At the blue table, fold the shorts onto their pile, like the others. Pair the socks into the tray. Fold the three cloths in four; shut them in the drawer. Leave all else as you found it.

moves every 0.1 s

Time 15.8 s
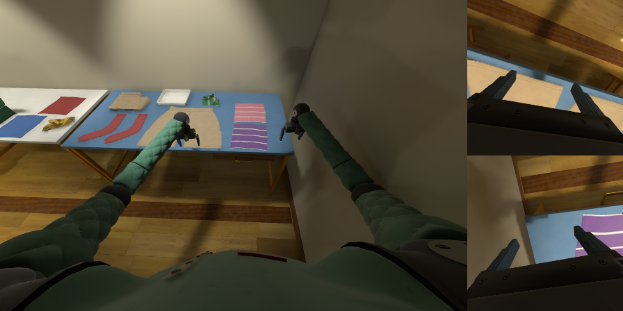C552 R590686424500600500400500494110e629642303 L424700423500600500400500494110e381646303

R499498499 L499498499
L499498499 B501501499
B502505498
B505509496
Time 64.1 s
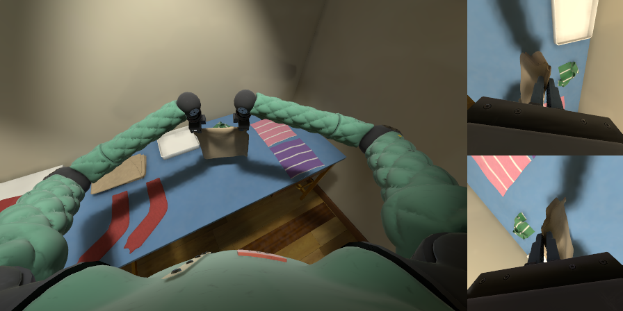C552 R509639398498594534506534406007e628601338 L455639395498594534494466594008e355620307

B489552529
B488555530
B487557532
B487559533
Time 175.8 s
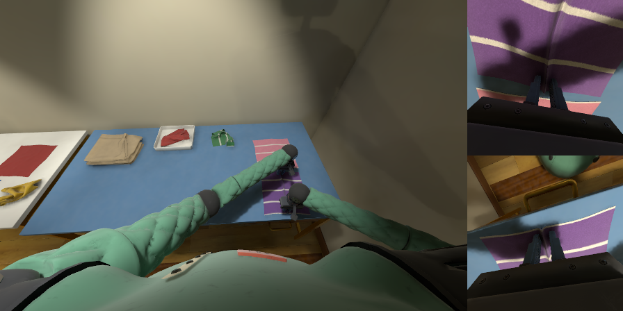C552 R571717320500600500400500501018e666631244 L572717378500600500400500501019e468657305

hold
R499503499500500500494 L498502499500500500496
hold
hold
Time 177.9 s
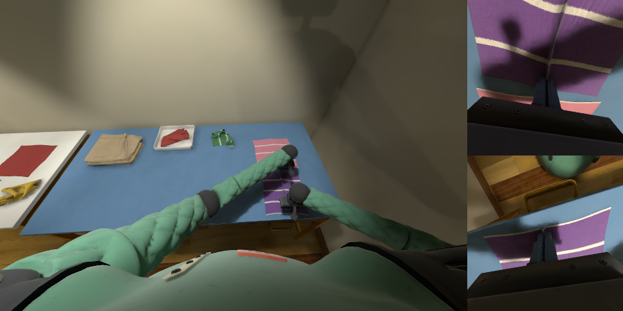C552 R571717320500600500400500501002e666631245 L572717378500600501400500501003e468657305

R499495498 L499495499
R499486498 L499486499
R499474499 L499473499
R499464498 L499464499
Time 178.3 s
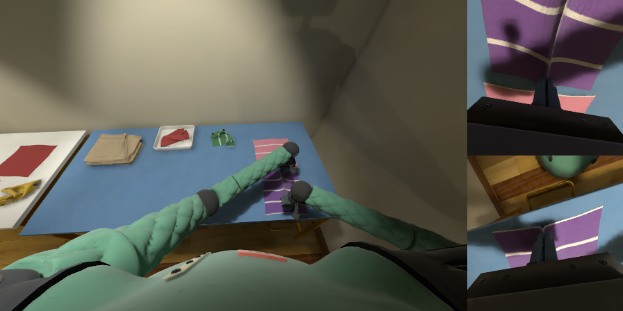C552 R570709319500600500400500501002e667629244 L571709377500600500400500501003e467657304

R500461498500500499500 L500460499500500499500
R504462498500499498500 L502461499500499498500e504491510
R510465499500499496500 L506465499500498496500
R516468499500498494500 L511467499500498495500
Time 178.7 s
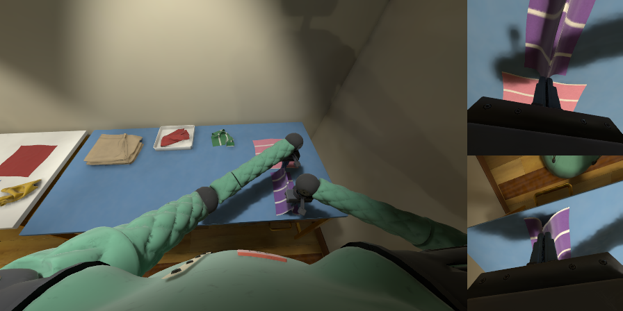C552 R574694319504600500400504500002e672621247 L574694377504600500400504499003e467655307

R523470499500497492500 L516469499500497492500
R526473498500497491500 L518473499500497491500e507493507
R522479498500497492500 L515479499500497492500e500490513
R515484499500498493500 L510484500500498494500e501491511
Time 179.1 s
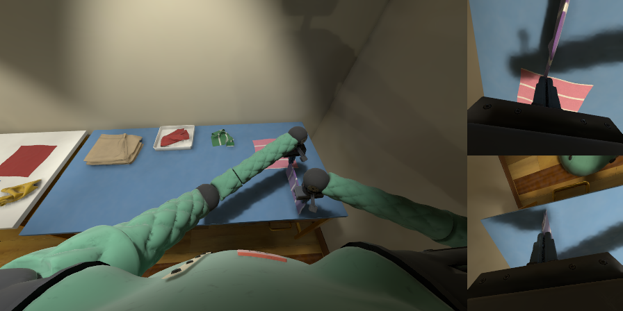C552 R582684319514599501401514496002e677611249 L580684377514599501401514496003e467653309

R508491500 L504490500500499496500
R501497499
hold
L500499498
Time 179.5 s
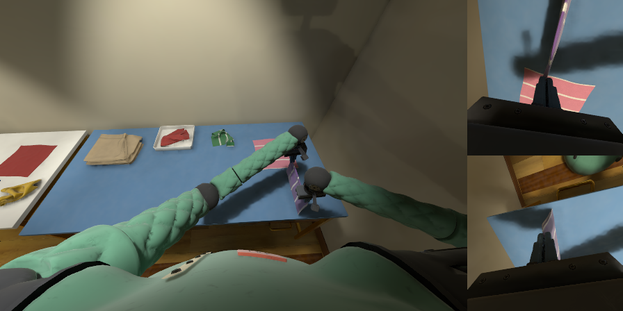C552 R585682319517598501402517495002e678609249 L582682377518598501402518495003e467653310

hold
hold
hold
hold
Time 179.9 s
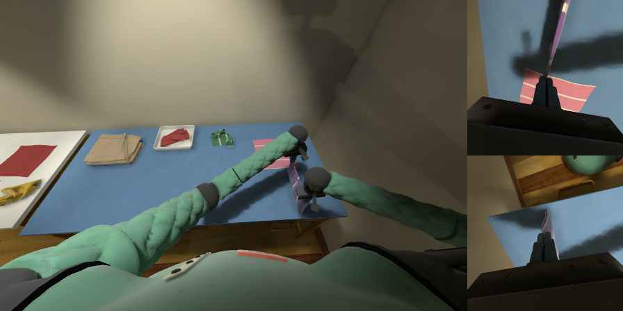C552 R585682319517599501402517495002e678609249 L582682377517598501402517495003e467653310

hold
hold
R499499498
hold
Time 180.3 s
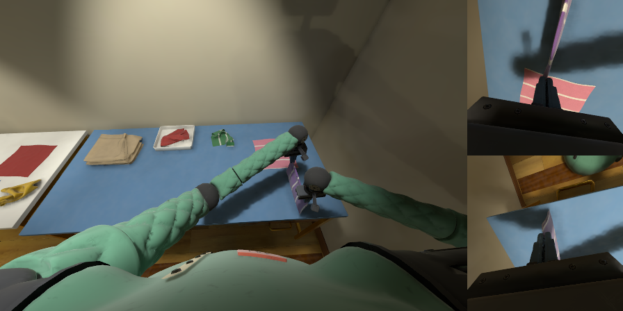C552 R585682319517599501402517495002e678609249 L582682377517598501402517495003e467653310

hold
R499499499
hold
hold
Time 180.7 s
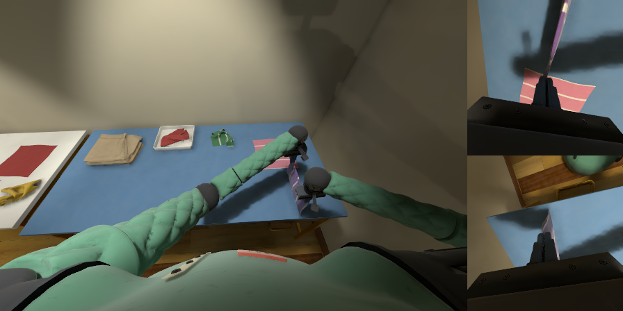C552 R585682319517599501402517495002e678609249 L582682377517598501402517495003e467653310

hold
hold
hold
hold
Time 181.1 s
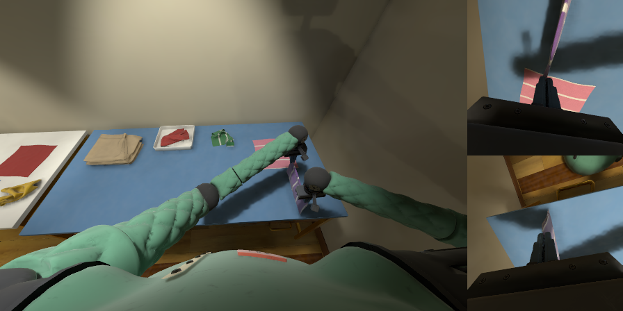C552 R585682319517599501402517495002e678609249 L582682377517598501402517495003e467653310

hold
hold
hold
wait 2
R497504498500499498500 L497504499501500499500
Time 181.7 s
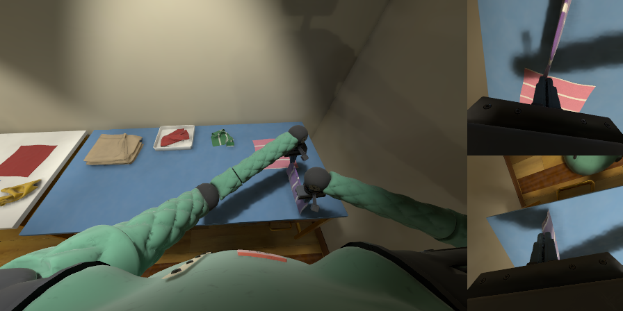C552 R585683319518598501402518495002e678609249 L582682377518598501402518495003e467653310

R493510498500499497500 L493510498501500497500
R486515498500500495500 L486515498500500494500
R481516498501500492500 L480516499500500492500
R477516498501500490500 L477516498501500491500
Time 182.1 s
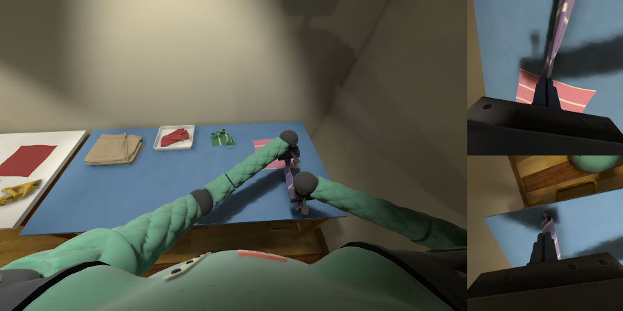C552 R579689319526597502404526495002e671621251 L575690377526597501404526495003e460658305

R475515498501500490500 L475515498501500491500
R475515498500500491500 L476515498500499491500
R476516497500500491500 L477516498500500491500
R478517498501500491500e473528514 L478517497501500491500
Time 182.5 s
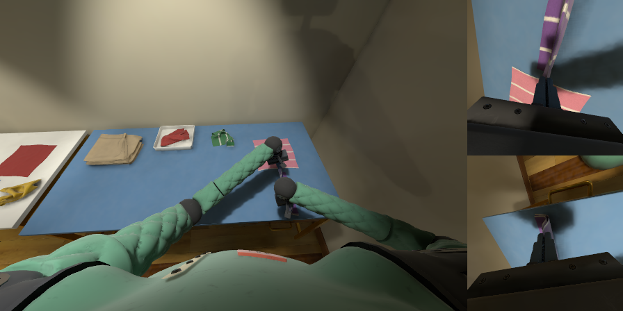C552 R569697318539592502408539495002e659638256 L566697376539592502408539495003e449665298

R478517498501500492500 L478518497501500492500
R481514498500500493500 L481514498501500493500
R483513497500500494500e484511519 L483512499500500494500
R484512498501500494500e492496539 L484512499500500494500
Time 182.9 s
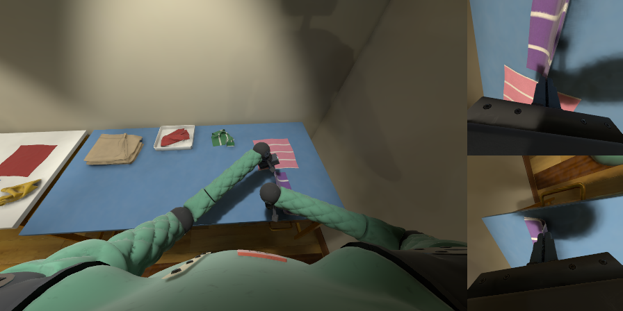C552 R563703318547588502412547495002e649647262 L560703376547588502412547495003e441670291

R484512499501500495500e494486554 L484513498500500494500
R484512499500500495500e492483558 L484512499501500494500e485504492
R483512498499501494500e487484557 L483511499501500494500
R481512497499501494500e480485558 L481513497500500493500
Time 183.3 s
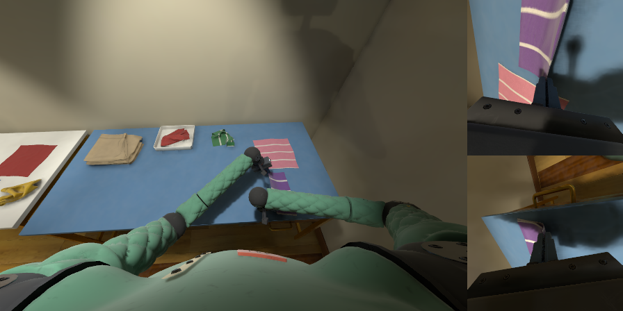C552 R555710317556583503417556496002e645641285 L552710375555583503417555496003e433673285

R482513497500500494500e477487554 L481513497501500493500
R484511498500500494500e476489546 L484511498501500494500
R488508498500501496500e481493532 L488508498500500495500
R494504498500500498500e489496517 L493504499
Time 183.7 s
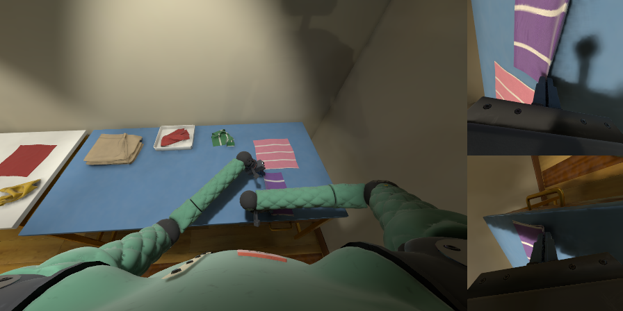C552 R550714317561579503421561496002e636637304 L546714375561579503421561496003e428675279

hold
hold
hold
hold
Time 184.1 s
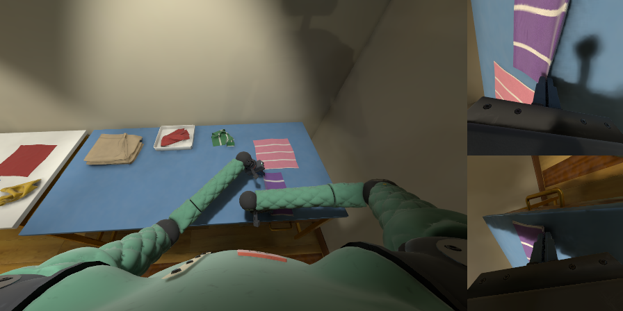C552 R549715317561579504421562496002e635636305 L546715375562579503421562496003e427675279

hold
hold
hold
hold
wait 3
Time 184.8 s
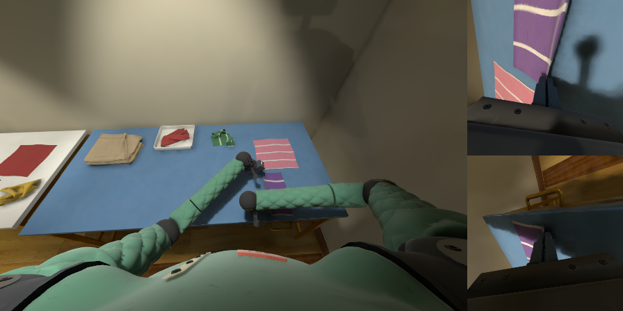C552 R549715317561579504421562496002e635636305 L546715375562579503421562496003e427675279

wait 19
R499498499500501499510 L499498499500499500510
R499497499500501500508 L499497499500500500508
R499496499500500500518e500496505 L500495499500500500514
R499496499e499495507 L499495499
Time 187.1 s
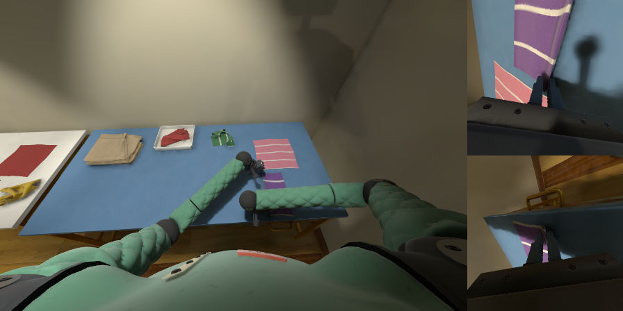C552 R549714317562579503421562496010e635636306 L546714375561579503421561495011e427675279

R498495500e499496506 L499495499
Re500497504
hold
hold
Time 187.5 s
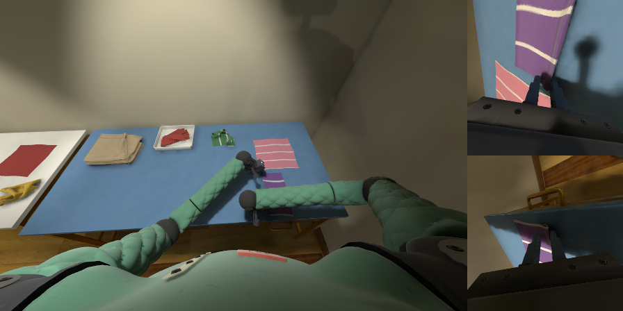C552 R549713317562579503421562496020e635635307 L546713375561579503421561495020e427675279

R500499498
hold
hold
hold
R493497499e494497509 L493497499
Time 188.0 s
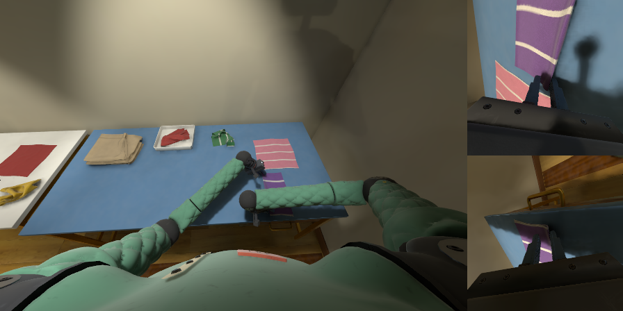C552 R549713317562579503421562496020e635635307 L546713375561579503421561495020e427675279

R485495499e487496517 L486495498
R477493498500500501500e482497520 L477493498501500501500
R472490498500500504504e483497519 L472490498500500503504
R477485498500500509500e495488517 L477485498500500509500
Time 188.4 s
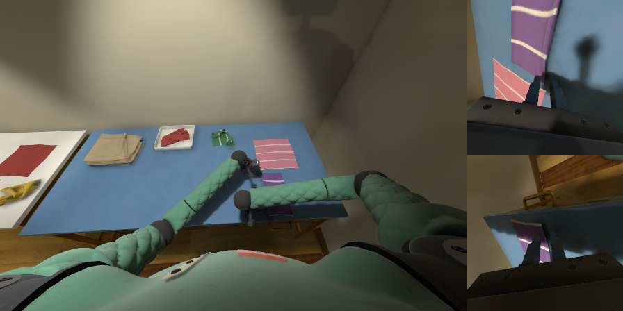C552 R542712316561580503421561496020e628634314 L539712374560580504420560496020e420675278

R485481499499500514508e510477514 L485481498499500514508
R491480498499500516500e520477505 L491479498499500516500
R492480498499500516500e522482497 L492479499499500516500
R493483498499500513500 L493483498499500513500
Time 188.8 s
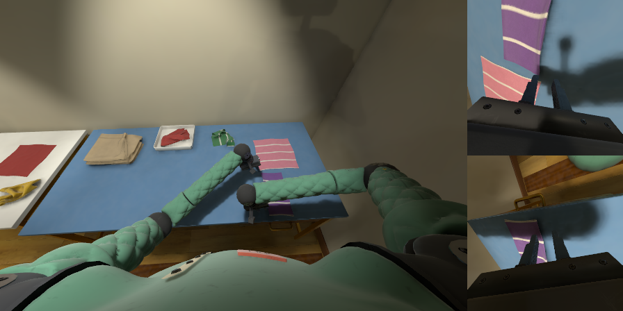C552 R536703316541591502409541495028e635626316 L532703374541591503409541495028e419671286

R494487499499500509500 L494487498499500509500
R495493499500500504500 L495493499500500505500
R497497499500500501503 L497497500500500502503
L499499499
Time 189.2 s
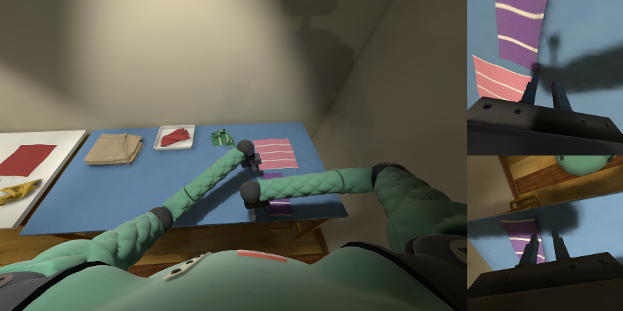C552 R534700316533594502406533495029e638624315 L531700374532595502406532494028e419669290

hold
hold
hold
hold
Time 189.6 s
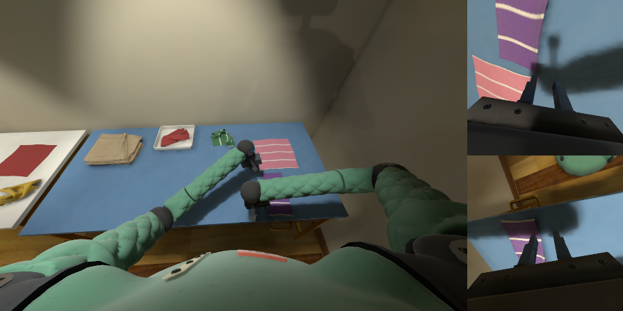C552 R534700316533594502406533495031e638624314 L531700374532595502406532494031e420669290

hold
R507498505500497501500 L499498503500497500500
R516497512499493503500 L501498507499494501500
R527496520499489505500 L503497511498489502500
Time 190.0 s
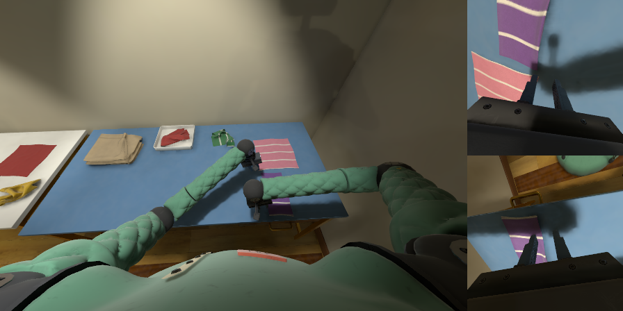C552 R538699319531595503405531490031e643620313 L532700375532595503406532490031e422669290

R533495525498486505500 L503497513498486503500
R536494528498485505500e536462488 L503496514498485503500
R535495527498485506503e533462486 L502497515498485503500
R536494528499484506500e532463483 L502496515498484503500
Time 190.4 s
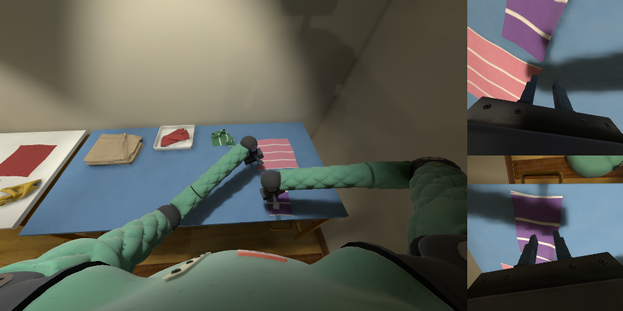C552 R552698330522597505408522468031e657605307 L532699382526596505409527469031e428669292

R535494527499484506500 L502496515499484503500
R535494527498484506500 L502497515499484503500
R536493528498484506500 L503497515498484504503
R535494526498485505500 L502497514498485504500
